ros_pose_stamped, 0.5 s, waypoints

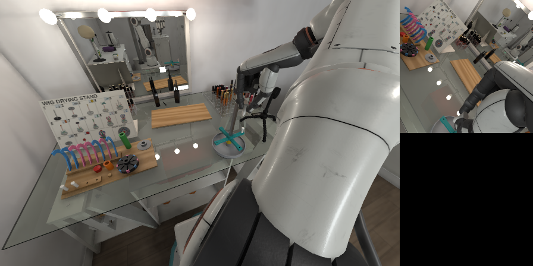R 330 -150 388, 3 3 -100, 88 47 4, 0, tips 21 51 176, 23 79 178, 9 63 90, -14 60 80, -31 60 73. Base. Camera 17 128 632, 68 -25 -69, -34 -94 0
pose: {position: {x: 0.3298, y: -0.1505, z: 0.3879}, orientation: {x: 0.514, y: 0.857, z: 0.020, w: 0.008}}
gripper: {position: 0.0000}
thumb: {thumb_x: 0.0214, thumb_y: 0.0511, thumb_z: 0.1764}
index: {index_x: 0.0229, index_y: 0.0788, index_z: 0.1782}
middle: {middle_x: 0.0094, middle_y: 0.0635, middle_z: 0.0897}
ring: {ring_x: -0.0142, ring_y: 0.0605, ring_z: 0.0803}
little: {little_x: -0.0311, little_y: 0.0595, little_z: 0.0727}
base: {forward: 0.0000, left: 0.0000, turn_left: 0.000}

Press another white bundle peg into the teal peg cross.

pose: {position: {x: 0.3384, y: -0.2229, z: 0.3024}, orientation: {x: 0.524, y: 0.849, z: 0.001, w: 0.067}}
thumb: {thumb_x: 0.0226, thumb_y: 0.0647, thumb_z: 0.1725}
index: {index_x: 0.0249, index_y: 0.0660, index_z: 0.1736}
middle: {middle_x: 0.0093, middle_y: 0.0634, middle_z: 0.0894}
ring: {ring_x: -0.0144, ring_y: 0.0606, ring_z: 0.0799}
little: {little_x: -0.0306, little_y: 0.0596, little_z: 0.0728}
base: {forward: 0.0001, left: 0.0000, turn_left: -0.001}
